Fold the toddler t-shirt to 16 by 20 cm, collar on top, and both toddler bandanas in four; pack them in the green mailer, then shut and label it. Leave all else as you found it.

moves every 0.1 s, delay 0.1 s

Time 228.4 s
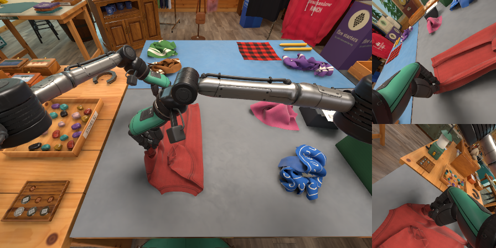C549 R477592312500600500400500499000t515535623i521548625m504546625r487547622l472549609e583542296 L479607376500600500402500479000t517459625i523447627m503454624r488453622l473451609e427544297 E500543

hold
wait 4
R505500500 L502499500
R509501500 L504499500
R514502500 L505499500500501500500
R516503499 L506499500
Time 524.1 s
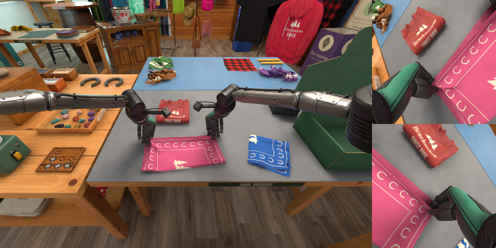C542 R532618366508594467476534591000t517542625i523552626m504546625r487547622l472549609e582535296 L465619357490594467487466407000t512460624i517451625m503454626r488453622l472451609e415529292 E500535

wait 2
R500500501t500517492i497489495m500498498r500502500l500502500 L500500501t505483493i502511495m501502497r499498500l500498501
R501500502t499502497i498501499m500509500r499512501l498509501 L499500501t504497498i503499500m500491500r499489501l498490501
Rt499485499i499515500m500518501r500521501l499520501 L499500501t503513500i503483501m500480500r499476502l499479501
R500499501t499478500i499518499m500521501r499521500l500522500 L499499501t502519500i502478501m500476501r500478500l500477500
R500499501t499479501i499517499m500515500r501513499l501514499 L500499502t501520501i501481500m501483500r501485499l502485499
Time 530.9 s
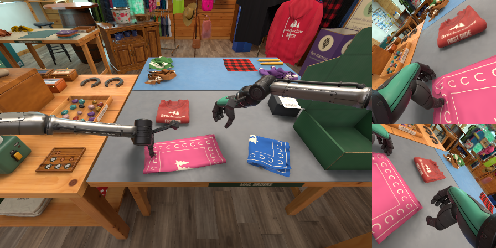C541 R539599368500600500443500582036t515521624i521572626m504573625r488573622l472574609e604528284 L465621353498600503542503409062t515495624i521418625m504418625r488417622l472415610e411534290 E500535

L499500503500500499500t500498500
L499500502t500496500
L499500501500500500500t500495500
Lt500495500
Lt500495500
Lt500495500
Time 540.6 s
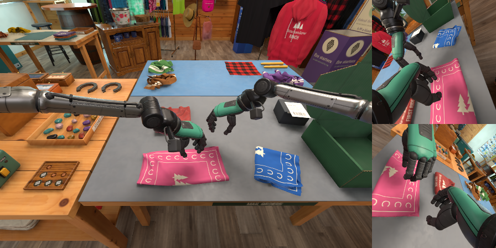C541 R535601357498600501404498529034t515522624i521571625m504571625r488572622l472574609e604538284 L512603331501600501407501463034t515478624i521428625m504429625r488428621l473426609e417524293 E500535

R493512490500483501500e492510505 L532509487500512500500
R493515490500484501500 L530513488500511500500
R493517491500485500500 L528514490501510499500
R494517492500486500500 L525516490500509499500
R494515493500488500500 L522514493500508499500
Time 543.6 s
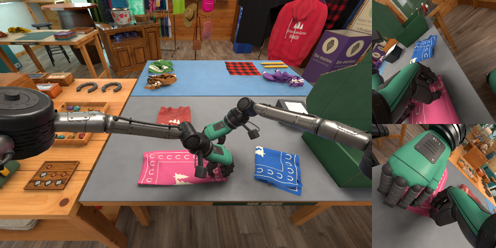C541 R529621350497600499401497490002t517543620i521559623m504562624r488562622l472564609e594550288 L532621323502600500401502489022t515472625i521435625m504436625r488437621l472435609e434539299 E500535

Rt500505499m500496500r500496500l500496500 Lt500495500i500505500m500504500r500505500l500505500
Ri499495499 Lt500495500i500505500m500504500r500505500l500505500
Rt500505499i499495499m500497500r500497500l500497500 Lt500495500i500505500m500504500r500505500l500505500
Rt500506498i500494498m500497499r500497500l500497500 Lt500494500i500505500m500504500r500505500l500505500
Ri500493498m500496499 Lt500494500i500505500m500504500r500505500l500505500
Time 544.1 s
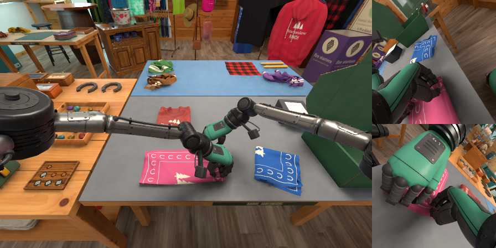C541 R529621350497600499401497490000t516544620i521559624m504559624r488558622l472560609e594550288 L532621323502600500401502489011t515467625i521441626m504441625r488444622l472442609e434539299 E500535

Rt501507497r500498500 Lt500493499i500506499m500505500r500505500l500505500
Rl501499500 Lt500497499i500507499m500505500r500505500l500505500
Ri500492498m500497499r500499500 Li500503499m500505500r500505500l501505500
Rr500499500l500499500 Lm500505500r500505500l501504500
Rt500508497m501496499 Lm500505500
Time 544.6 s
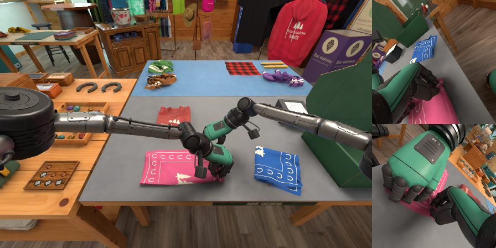C541 R529621350497600499401497490000t517544620i521558624m504558624r488556622l473558609e594550288 L532621323502600500401502489003t514465625i521446625m504448625r487452622l472450609e434539299 E500535

Rr500499500l500499500 Lm500505500
Lt501495499i500502500m500501500r500500499
Ri499492497r500499500l500499500 Lt502486496i499506498m500502498
Rt500509497m500496499 Lt503479493i499510497m500504497
Lt503478492i499510496
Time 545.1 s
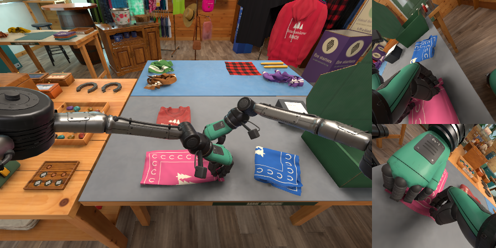C541 R529621350497600499401497490000t516544621i521558624m505557624r488554622l472557609e594550288 L532621323502600500401502489000t514463624i521447625m504449625r487453621l473451609e434539299 E500535

Lr500500501
Ri499491497r500499500l500499500 Lm501506497
hold
Rt501509496m500496498
Ri500490497
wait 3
Rm500496499
hold
Rt500510496l500499500
Rm500495498r500499500
hold
hold
R500499500 L499499500
R499495500e501494501 L499495499
R498490500t501511496 L498490499t503479492
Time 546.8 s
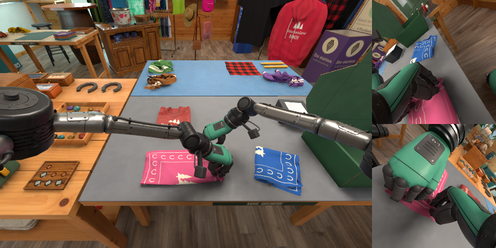C541 R529620350497600499401497490000t516544621i521557625m504556625r488553622l472555609e595549288 L531621323502600500401502489000t514463624i520448625m504449626r487452622l473451609e433539298 E500535

R497487500 L497487500
R497485500i499490497 L497486499
R497486499l500499500 L497486499
R497487500i499489496r500499500 L497488499
R498490500t501512495m500496498 L498491500
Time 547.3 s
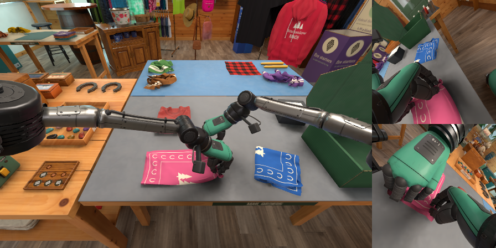C541 R528614350497600499401497490000t517544622i521557625m504556624r488552622l472554609e596546288 L530614323502600500401502489000t514463624i520448625m504448626r487453622l473451609e430535298 E500535

L499495500
hold
L500499499
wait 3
R496496499 L496497500500500499500
R492493499500500499500 L493494499e492496498
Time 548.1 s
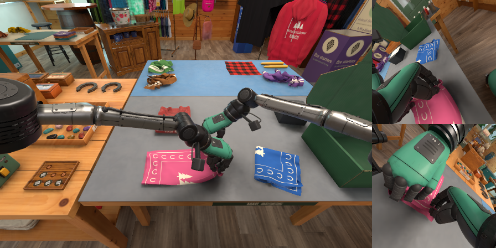C541 R527612350497600499401497490000t517544622i521557625m504555624r488552622l472554609e596545288 L529613322502600500401502489000t514463624i520448625m504448626r487453622l473451609e429535298 E500535

R489491499501500498500 L489492499500501498500e486495496
R488491499 L488491499500501498500
R487490499500501498500 L486490499500501497500
R486490499500501498500 L486490498500500497500
R485489499500501498500 L484490498500500497500
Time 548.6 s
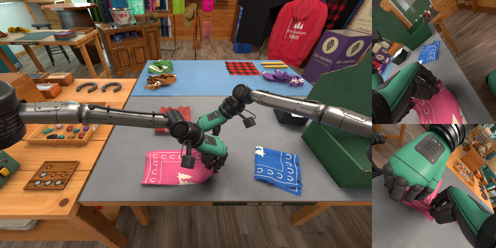C541 R521608349500600499400500490000t517544622i521557625m504555624r488552622l472554609e593542290 L523608322507600500401507490000t514463624i520448625m504448626r487453622l473451609e421533295 E500535

R483489499501500498500e492490506 L483490498500501497500
R482489498500501498500 L482490498500501497500
R482490498500501497500 L481490498500501497500
R481490498500501497500 L480490499500501497500
R480490498501500497500 L479490498500501497500e479499487
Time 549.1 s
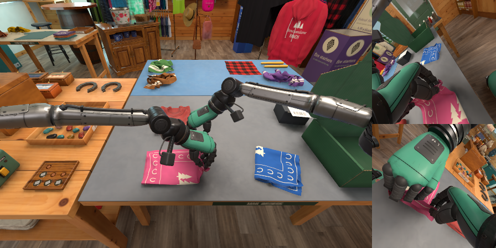C541 R513602349504600500400504492000t517544622i521557625m504555624r488552622l472554609e588538293 L515603321511599501401511491000t514463624i520448625m504448626r487453622l473451609e410534290 E500535

R480490498501500497500 L479491498500501497500
R479491498501501497500 L478491498500501497500
R479494498500501497500 L478494497500501497500
R478497497500501497500 L477496497500500497500
R478500497500501497500 L477502497500500497500
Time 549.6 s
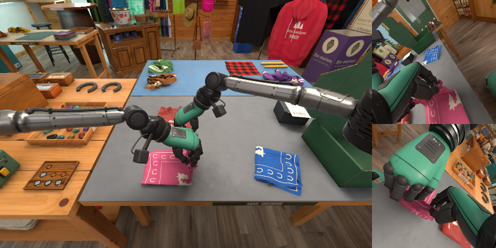C541 R502599348510599500401510493000t517544622i521557625m504555624r488552622l472554609e581535296 L503599320517598501402518493000t514462624i520448625m504448626r487453622l473451609e399535282 E500535

R478504497501501497500e480496506 L477506498500501496500
R478509498501501497500e480498505 L477510497500501496500
R478511498501501497500e478500505 L477512497500501496500
R479514497500501497500e478504504 L478514497500501497500
R479513497500501497500 L479513498500501497500
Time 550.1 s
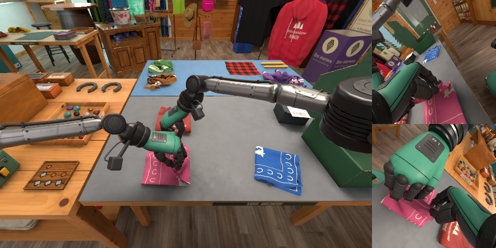C541 R492603347515599501401515494000t517544622i521557625m504555624r488552622l472554609e570535299 L493603319524597501403524494000t514462624i520448625m504448626r487453622l473451609e391541273 E500535

R481514497500500497500 L480513498500501497500
R482512498501500497500 L481513498500501496500
R483512499501501497500 L482513499
R484512499501501497500 L484513499500500497500
R486513498 L485512499500500497500
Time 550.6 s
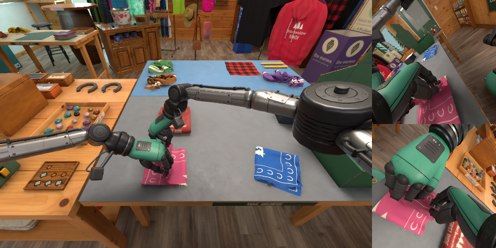C541 R483609346521598501402521496000t517544622i521557625m504555624r488552622l472554609e559538300 L484610318529596501404529495000t514462624i520448625m504448626r487453622l473451609e387546266 E500535

R487512498500500498500 L486512498500501497500
R488511498500500498500 L488511499500501498500
R489510499501500498500 L489511499500500498500
R491509500501501498500 L491510499500500498500
R493508500 L492508499
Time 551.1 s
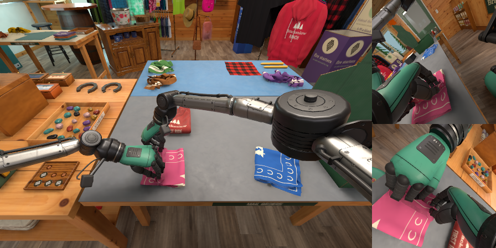C541 R477615345524597501403524496000t517544622i521557625m504555624r488552622l472554609e551541299 L477616318533594501406533496000t514462624i520448625m504448626r487453622l473451609e386549262 E500535

R496505499500500499500 L495505500
L498502500
hold
hold
hold
